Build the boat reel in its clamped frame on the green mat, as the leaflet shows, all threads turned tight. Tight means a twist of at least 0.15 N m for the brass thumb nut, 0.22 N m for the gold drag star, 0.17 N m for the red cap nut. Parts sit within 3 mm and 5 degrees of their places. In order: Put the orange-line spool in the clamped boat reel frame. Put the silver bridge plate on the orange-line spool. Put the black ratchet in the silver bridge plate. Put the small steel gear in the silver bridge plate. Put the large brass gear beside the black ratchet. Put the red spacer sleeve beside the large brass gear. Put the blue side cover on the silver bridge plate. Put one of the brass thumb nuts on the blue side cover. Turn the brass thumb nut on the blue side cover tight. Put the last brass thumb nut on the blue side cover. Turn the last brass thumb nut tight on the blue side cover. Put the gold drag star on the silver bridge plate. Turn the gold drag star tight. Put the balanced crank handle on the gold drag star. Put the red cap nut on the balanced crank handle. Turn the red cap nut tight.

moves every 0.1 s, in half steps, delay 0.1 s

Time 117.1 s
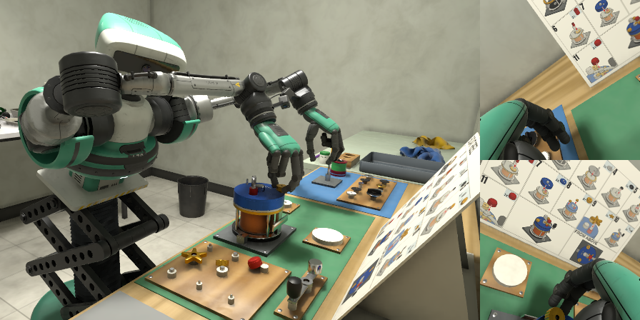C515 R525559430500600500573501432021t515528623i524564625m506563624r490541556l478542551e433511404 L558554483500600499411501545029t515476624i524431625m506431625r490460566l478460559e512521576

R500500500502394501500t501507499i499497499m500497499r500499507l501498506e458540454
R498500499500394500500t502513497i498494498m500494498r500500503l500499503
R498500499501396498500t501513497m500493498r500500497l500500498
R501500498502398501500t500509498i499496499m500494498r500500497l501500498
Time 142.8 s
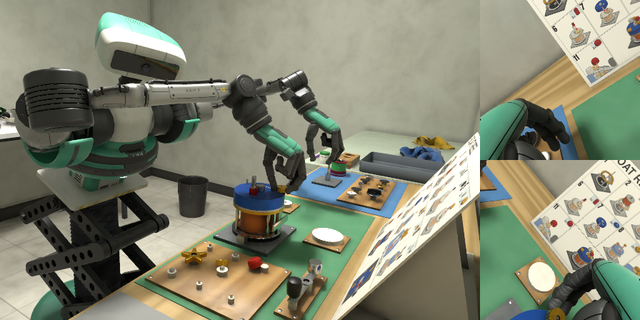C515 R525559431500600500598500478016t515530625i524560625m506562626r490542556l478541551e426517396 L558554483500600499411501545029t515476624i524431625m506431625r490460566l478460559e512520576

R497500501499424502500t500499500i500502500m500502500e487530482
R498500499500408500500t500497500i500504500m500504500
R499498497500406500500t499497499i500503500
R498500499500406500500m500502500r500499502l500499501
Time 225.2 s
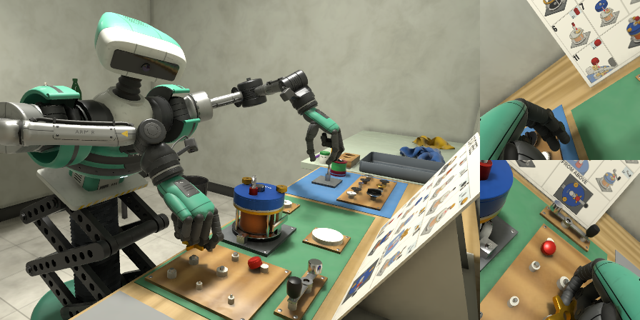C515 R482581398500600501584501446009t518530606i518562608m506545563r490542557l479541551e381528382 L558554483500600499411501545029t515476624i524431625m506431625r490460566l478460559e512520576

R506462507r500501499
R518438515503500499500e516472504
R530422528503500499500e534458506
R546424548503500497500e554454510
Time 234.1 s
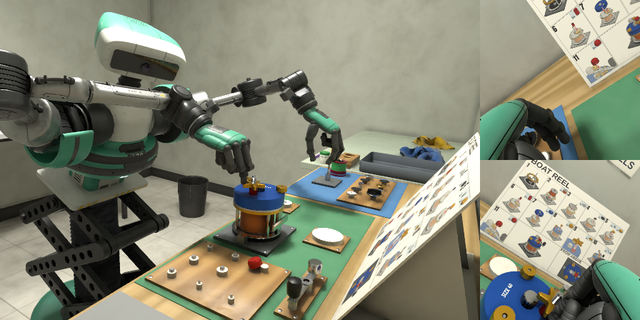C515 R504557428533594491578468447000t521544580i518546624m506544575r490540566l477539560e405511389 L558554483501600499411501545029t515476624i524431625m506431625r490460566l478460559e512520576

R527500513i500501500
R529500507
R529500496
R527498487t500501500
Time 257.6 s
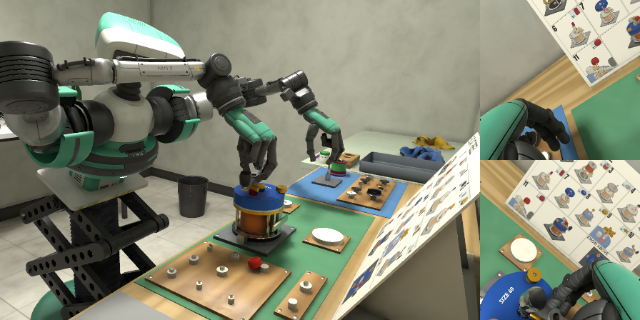C515 R509551426497600507589506456013t517532625i525559626m507561626r490543556l478542551e413508393 L558554483500600499411501545029t515476624i524431625m506431625r490460566l478460559e512520576

R499508502480520507500
R499508502478520507500
R499512502485516505500
R498514499492508503500t502514496i497488496m499494497e512490513
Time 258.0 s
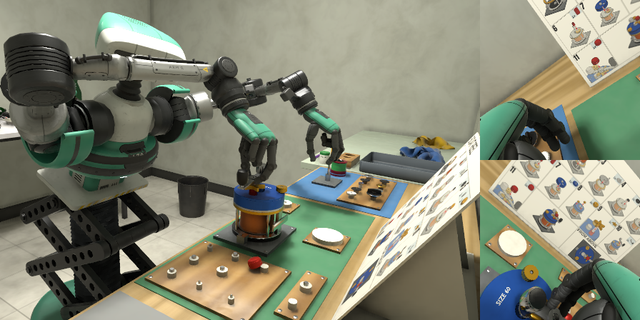C515 R509553426492600495583503444013t517532625i525559626m507561626r490543556l478542551e419504398 L558554483500600499411501545029t515476624i524431625m506431625r490460566l478460559e512520576

R498508499496504500500t501505499i499496499m500498499
Rt501500500i500501500m500501500
Rt500499499i500502500m500502500
Rt500499499i500503500m500502500
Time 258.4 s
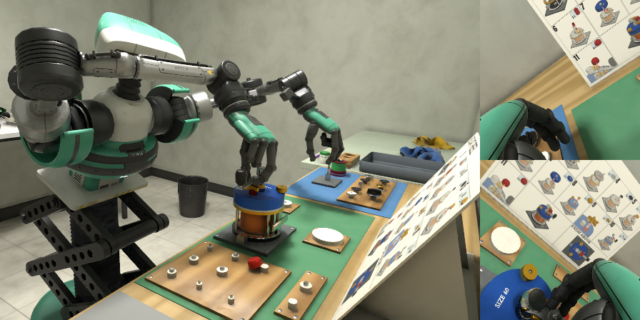C515 R509554426492599491580501440015t516530625i525558625m507561626r490543556l478542551e421503400 L558554483501600499411501545029t515476624i524431625m506431625r490460566l478460559e512520576

Rt500499500i500504501m500503500
Rt500496500i501510501m500506500r500499501l500499501
Rt499495500i501512501r500498504l500498504
Rt499497500i500513501r500499503l500499503
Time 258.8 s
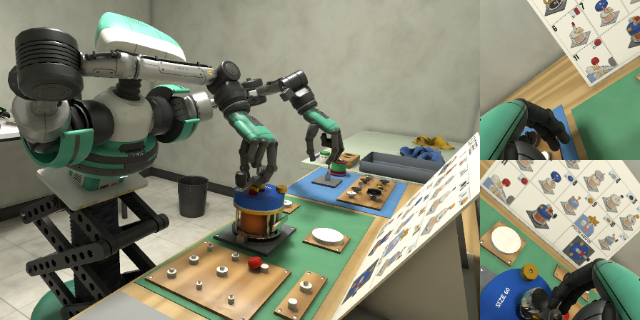C515 R509554426492599491580501440020t516528625i525560625m507565626r490543556l478542551e421503400 L558554483500600499411501545029t515476624i524431625m506431625r490460566l478460559e512520576

Rt499500500i499512501r500499507l501499505
Ri498511501m500500499r500499505l501499504
Ri498510502r500499505l501499504
Rl500500502
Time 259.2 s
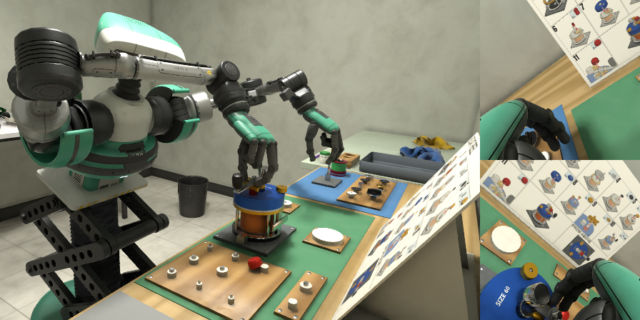C515 R509554426492599491580501440028t515525625i524567624m507568626r490541563l479540557e421503400 L558554483501600499411501545029t515476624i524431625m506431625r490460566l478460559e512520576

Ri500498501r500500502l500500502
Rt500505499i501497499m499499500r500500501l500500501
R498498499t501511497i501494498m499496499r500500498l500500498
R498480499t501516496i500494498m499494498r500500497l501500497
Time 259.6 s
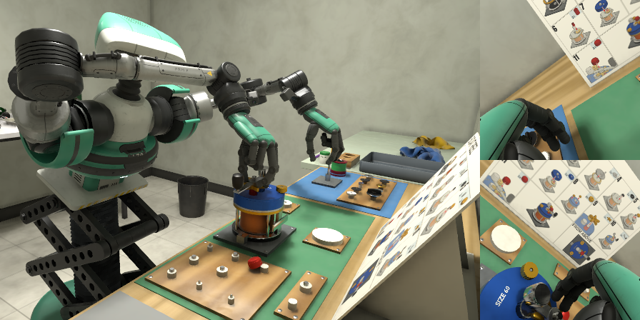C515 R509555426491599491580502440029t515526624i523572626m507567625r490540566l479539559e421503400 L558554483501600499411501545029t515476624i524431625m506431625r490460566l478460559e512520576

R499458497500494500500t501514497m500495499r500500498l501500498
R499448491498470493500t500504499i500499500m500501500l501500500
R495454479497444486500t499490502i500503501m500507502r500500502l500500502
R490468458491430484500t499483503i501505501m500510502e419530448
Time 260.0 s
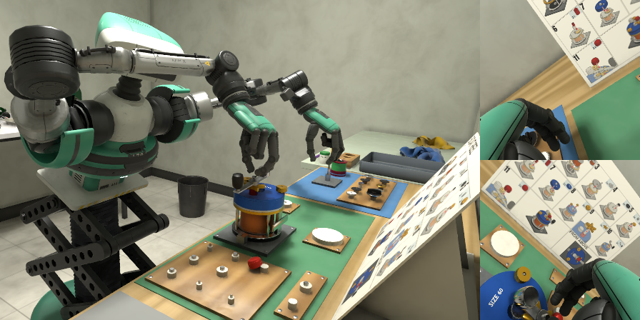C515 R509548425494599490586500448011t516539621i523567624m506562623r490540563l479539557e418502398 L558554483500600499411501545029t515476624i524431625m506431625r490460566l478460559e512520576

R487486437485426484500t499485502r500500502l500500502e415544448
R488498429480424484500e415556453
R487506427480424484500
R490516432480426486500
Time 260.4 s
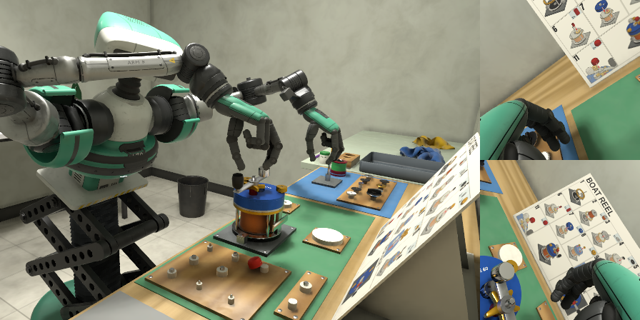C515 R508543413514597481599486501035t515522624i524572625m506572625r490540566l479539559e400511387 L558554483500600499411501545029t515476624i524431625m506431625r490460566l478460559e512520576

R490532441480432486500
R492570454483450489500
R494604466488466493500e474544490
R495618479489476496500
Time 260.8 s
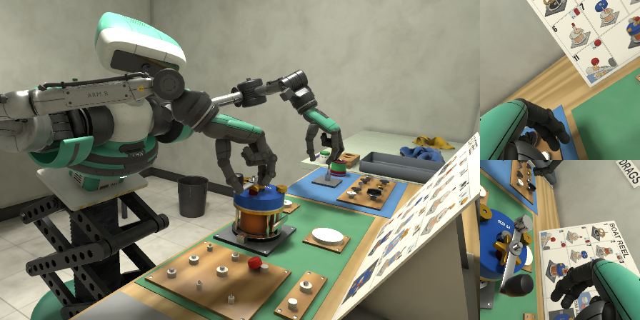C515 R506552400533592479585480549036t515521624i524572625m506572625r490540566l479539559e389525382 L558554483501600499411501545029t515476624i524431625m506431625r490460566l478460559e512520576

R498610489491482496500
R503586493494488498500
R507556492498494499500
R506526496
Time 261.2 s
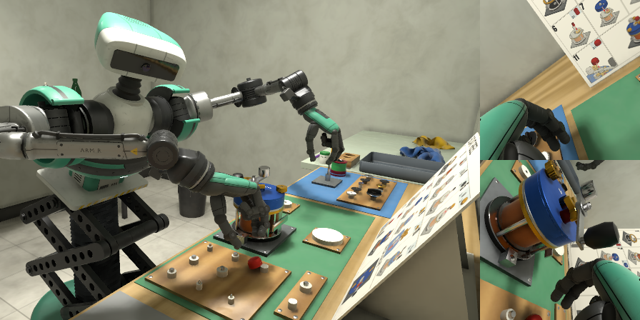C515 R506575396539590478577482561036t515521624i524572625m506572625r490540566l479539559e388533381 L558554483500600499411501545029t515476624i524431625m506431625r490460566l478460559e512520576

hold
hold
R504512500500498496500
R509524499499498491500
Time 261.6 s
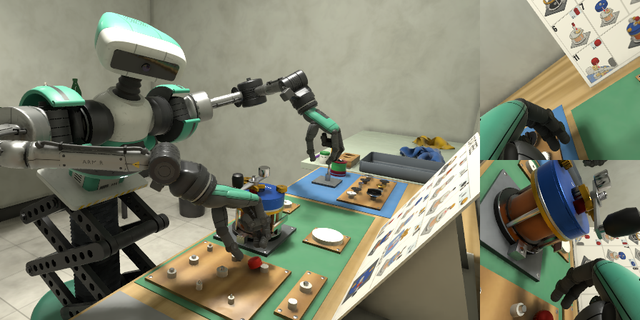C515 R507578395539589478576482562036t515521624i524572625m506572625r490540566l479539559e388534381 L558554483501600499411501545029t515476624i524431625m506431625r490460566l478460559e512520576

R510526497
R508520497
R505510498
R502504501
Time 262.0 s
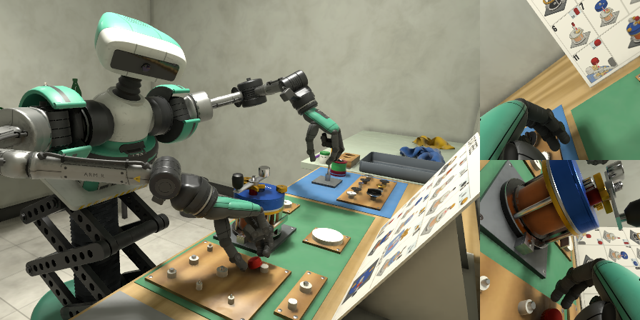C515 R509583395543588478575479563036t515521624i524572625m506572625r490540566l479539559e389536381 L558554483500600499411501545029t515476624i524431625m506431625r490460566l478460559e512520576

R500502500
Rt501503500i500498500m500497500
Rt501505500i500496500m500495500
hold
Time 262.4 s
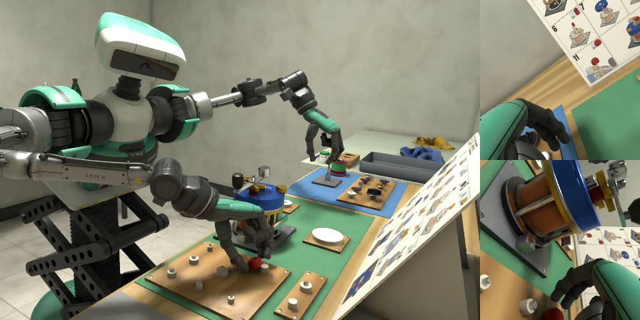C515 R509583395543588478575479563034t514522624i524571625m506571625r490540566l479539559e390536381 L558554483501600499411501545029t515476624i524431625m506431625r490460566l478460559e512520576

Rt501504500i500496500m500495500
Rt501504500i500496500m500495500
Ri500496500m500495500
Rt501504500i500496500m500495500
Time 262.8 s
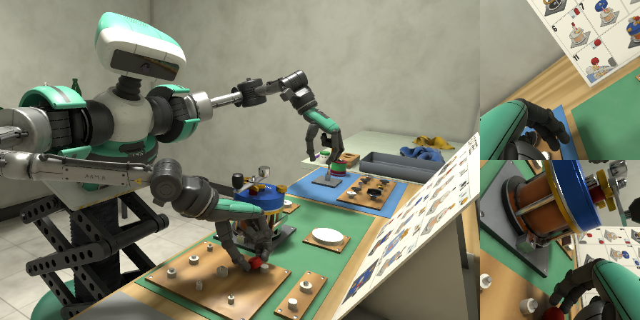C515 R509584395542588478575479563024t515527624i524566625m506564625r490540566l479539559e390536381 L558554483500600499411501545029t515476624i524431625m506431625r490460566l478460559e512520576

Rt500504500i500496500m500495500
Rt500499500i500496500m501500500
Rt500501500i499500500m500499499
Rt501507498i499498499m500496498r500500499l500500499
Rt502514496i499496498m499492497r500500497l500500497
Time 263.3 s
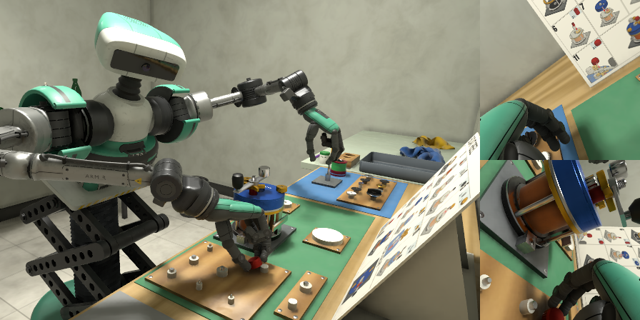C515 R509584395543588478575479563021t514527624i524562625m506562626r490540566l479539559e390536381 L558554483501600499411501545029t515476624i524431625m506431625r490460566l478460559e512520576

Rt502519495i499492498m500491497
Rt502517495r500500497
R500498500r500500497l501501498
R500494500t501511497i499495498m499493497l501501498
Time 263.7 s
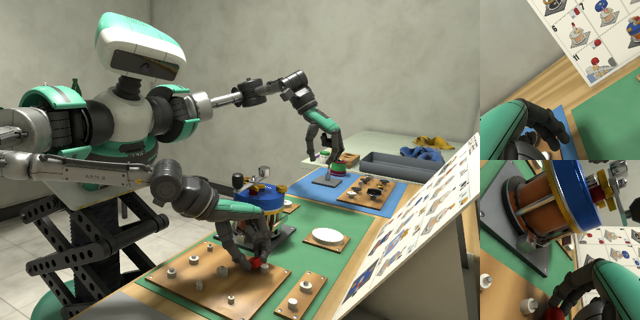C515 R509584395542588478575479563018t515530624i524562625m507562626r490540563l479539557e390536381 L558554483500600499411501545029t515476624i524431625m506431625r490460566l478460559e512520576

R500488500r500500497l501501498
R500480500r500500497l500500498
R499478502l500500498e502488501
R499476502r500501497l500500498e497484501
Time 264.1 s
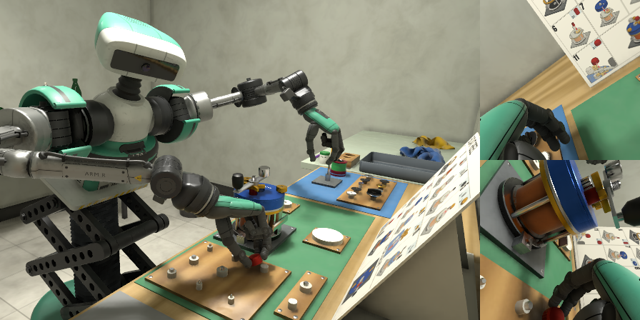C515 R509582395542588478575479563018t515529624i524562625m506561625r491540560l479540554e390536381 L558554483500600499411501545029t515476624i524431625m506431625r490460566l478460559e512520576

R500476500e502492501
R500484500
Rr499501499l500501499
hold
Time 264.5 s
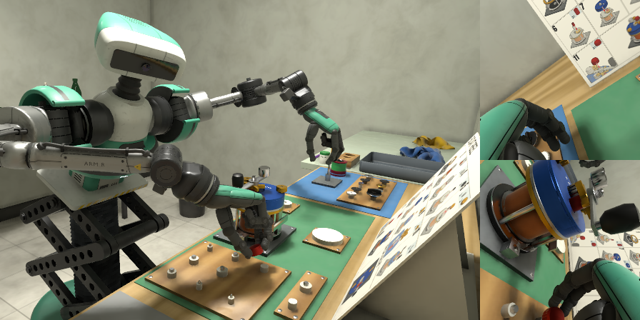C515 R509577395542588478575479563018t515529624i524562625m506561625r491541557l479540552e389534381 L558554483500600499411501545029t515476624i524431625m506431625r490460566l478460559e512520576

hold
R499474502502502501500r500502499l500501499
R501446503503504503500
R500414504507508505500
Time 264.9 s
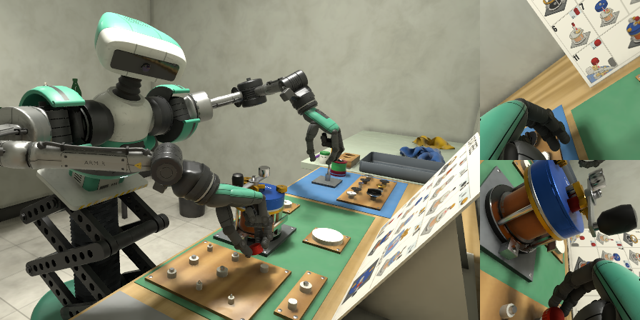C515 R509575395542588478575479562018t515529624i524562625m506561625r490542556l478541551e389533381 L558554483500600499411501545029t515476624i524431625m506431625r490460566l478460559e512520576

R502392507511512506500e509458505
R502380518510514508500
R502386535513516511500
R503416565522534521500
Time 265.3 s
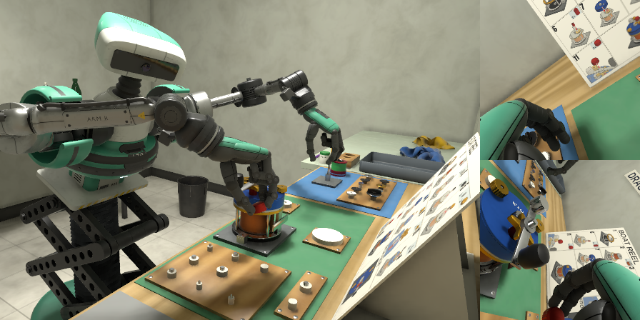C515 R510554397537591481581479555018t515529624i524562625m506561625r490543556l478542551e392525382 L558554483501600499411501545029t515476624i524431625m506431625r490460566l478460559e512520576

R502452595528550532500e552432526
R502484608530554535500t500512497e554434531
R503504599527550531500t500513496i499494498m500493497e556446534
R501526565519538524500t500515496i499493498m500492497
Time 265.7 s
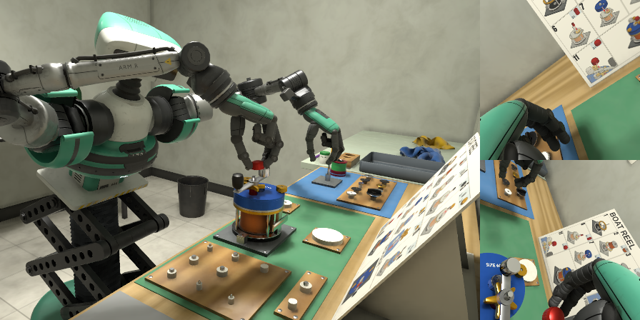C515 R509542416513599492597489524018t515529624i524562625m506561625r490543556l478542551e402512387 L558554483501600499411501545029t515476624i524431625m506431625r490460566l478460559e512520576

R499534530511522515500t501516495m500491496
R499524508506510507500
R499508502t501513496i499494498m500492497
hold
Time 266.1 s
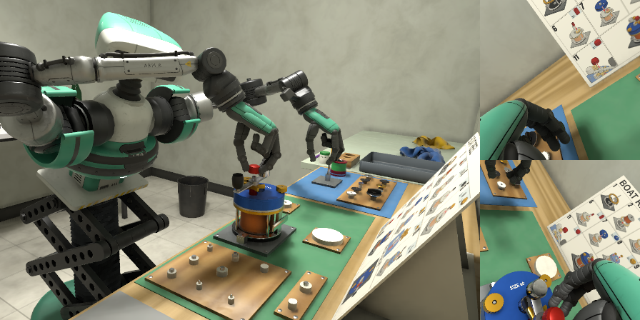C515 R509548425499600501600501504017t514530624i524562625m506561625r490543556l478542551e408509390 L558554483500600499411501545029t515476624i524431625m506431625r490460566l478460559e512520576

hold
R499504504
R498508506502498501500
R499508502t501511497i499496499m500494497
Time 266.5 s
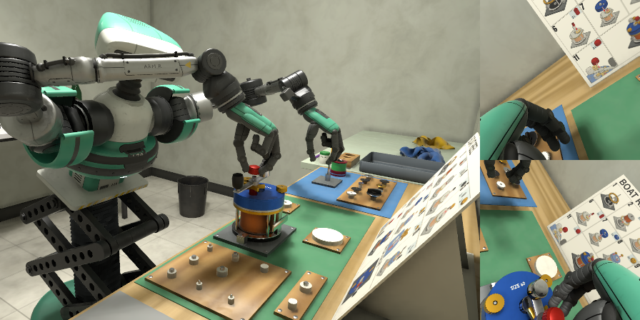C515 R509548426499600501600501504018t514529624i524562625m506561625r490543556l478542551e408509390 L558554483501600499411501545029t515476624i524431625m506431625r490460566l478460559e512520576

R503508499
R503508499
R500508500
R497504501
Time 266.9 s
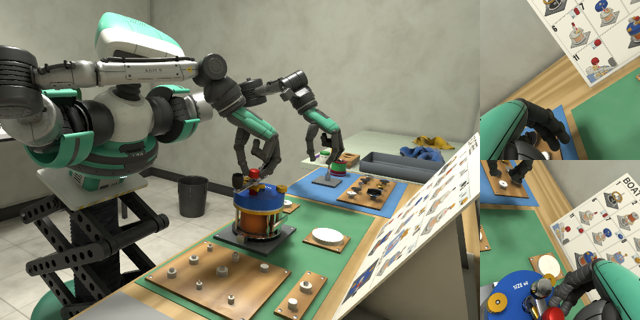C515 R510550426499600502600501505018t514529624i524562625m506562625r490543556l478542551e408510390 L558554483500600499411501545029t515476624i524431625m506431625r490460566l478460559e512520576

hold
hold
R500500500499506497500t501512497i499495499m500493498
R500502500499512497500t501513497
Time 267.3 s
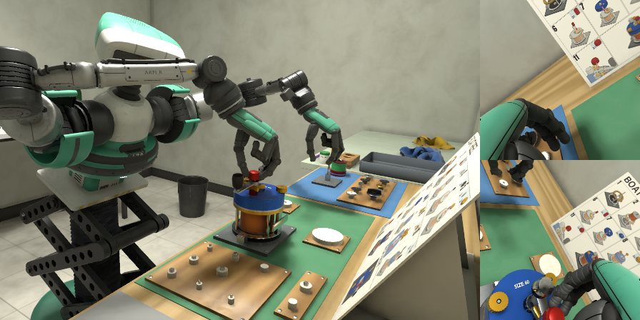C515 R509551426499600502600501505018t514529624i524562625m506562625r490543556l478542551e408510390 L558554483500600499411501545029t515476624i524431625m506431625r490460566l478460559e512520576

R497504501499518497500i499494498m499492497
R497504501500526500500
R500502500499552502500e511464521
R500502500499578502500t502515496i499493498m500492497
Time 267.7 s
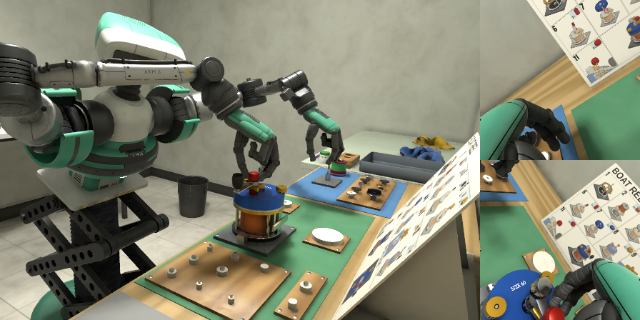C515 R509551426501600502600500491018t514530624i524562625m506561625r490543556l478542551e408509391 L558554483500600499411501545029t515476624i524431625m506431625r490460566l478460559e512520576

R499502502500588500500t502517495m500492497
R500502500500592500500t503518495i499492498m500491497
R500500500500592500500t503518494m500490496
R502502501499592502500
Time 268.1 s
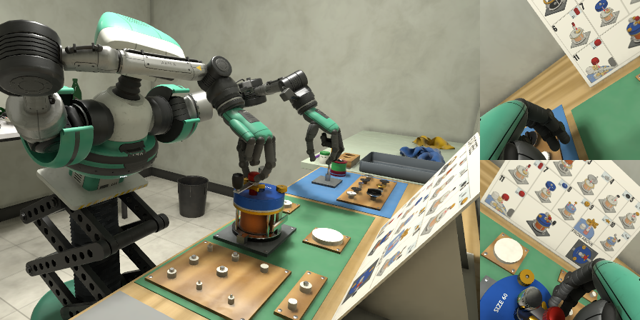C515 R509552426500600502575501434017t513530624i524562625m506561625r490543556l478542551e416500399 L558554483501600499411501545029t515476624i524431625m506431625r490460566l478460559e512520576

R501502503499592502500t503519494
R501502503499586502500t503514496i498494498m500493497e561492560
R502502501500560500500t501505499i499498499m500497499
R501502503502532501500t500499500i500501500m500501500
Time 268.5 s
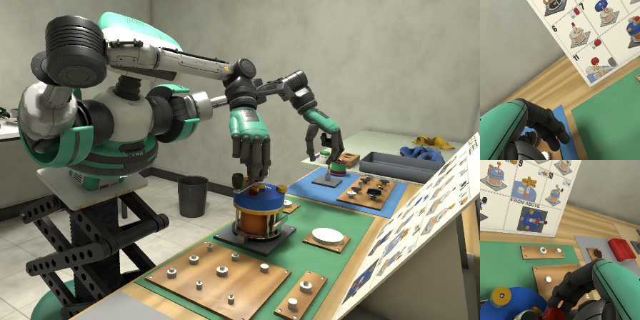C515 R509552426501600501518501402017t513529624i524561625m506561625r490543556l478542551e429497411 L558554483501600499411501545029t515476624i524431625m506431625r490460566l478460559e512520576

R499502502502514501500t501499500i501502500m500501500
Rt501498500i500502500m500501500
Rt501498500i500502500m500502500
Rt501497500i500503500m500503500
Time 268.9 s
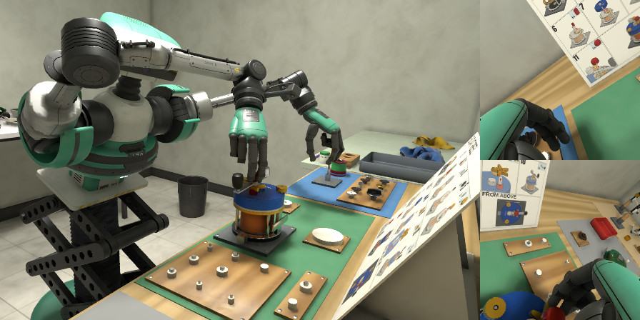C515 R509552426501600501502501400021t513527624i525563625m506563626r490543556l478542551e432497414 L558554483501600499411501545029t515476624i524431625m506431625r490460566l478460559e512520576

Rt500498500
Rt500499500
R500496500500474500500t500501500i500501500m500503499r500499502l500499501
R501494498500428500500t501501500i499501500r500498506l501498505e450494457
